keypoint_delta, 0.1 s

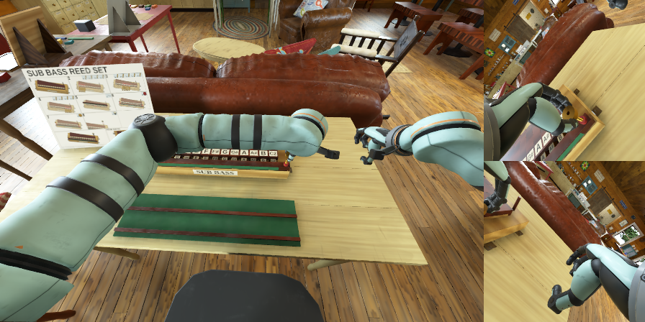R 331 371 317, 1 99 10, 6 -10 99, 29, tips 13 11 91, 13 67 91, 5 37 62. L 144 404 336, 0 100 0, -15 0 -99, 19, tips 14 -22 105, 21 -55 106, 6 -54 105. Base. Camera 1332, -1 79 61, 100 1 0

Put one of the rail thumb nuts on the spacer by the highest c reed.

R500500500500500495500500504t500500500i500500500m500500500 L499505499503499515498499486t502484496i498510497m500507497 B500500500
